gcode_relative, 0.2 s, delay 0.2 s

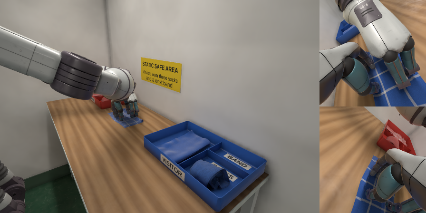R 656 -11 21, 4 0 -100, 0 100 0, 44, tips 21 25 153, 30 90 154, 5 90 154. L 738 -13 20, -4 -1 -100, 0 100 -1, 44, tips 21 -26 153, 30 -90 155, 6 -90 154. Base. Camera 274 -976 477, 55 75 -36, 81 -59 1

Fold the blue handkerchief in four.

T1 G91 G1 X-0.2 Y-0.8 Z0.8 A0.0 B0.0 C0.0 S25.7
T1 M100 (thumb) 0.4 6.7 0.0
T1 M100 (index) -0.1 -7.2 0.0
T1 M100 (middle) 0.0 -6.9 0.0
T2 G91 G1 X-0.1 Y0.0 Z1.0 A0.0 B0.0 C0.0 S26.1
T2 M100 (thumb) 0.0 -6.4 -0.6
T2 M100 (index) 0.0 5.1 0.0
T2 M100 (middle) -0.5 6.9 -0.7
